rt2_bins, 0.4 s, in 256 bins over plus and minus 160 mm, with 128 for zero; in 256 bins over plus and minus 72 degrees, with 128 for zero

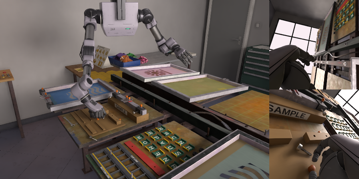R 597 -259 15, 0 0 -100, 48 88 1, 10, tips 16 29 108, 22 64 110, 5 43 74, -11 40 66, -27 38 59. L 427 413 282, 42 53 -74, -90 36 -26, 96, tips 15 12 123, 26 -105 124, 5 -106 125, -16 -106 122, -40 -102 103. Base. Camera 1779 -321 668, -90 23 -36, 25 97 0

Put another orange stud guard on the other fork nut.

0 128 128 128 128 128 128 255 128 130 128 128 123 128 128 128 128 128 128 128 128 128 128 128 128 128 128 128 128 0 128 128 128 128 128 128 128 128 128 128 128 128 128 128 128 128 128 128
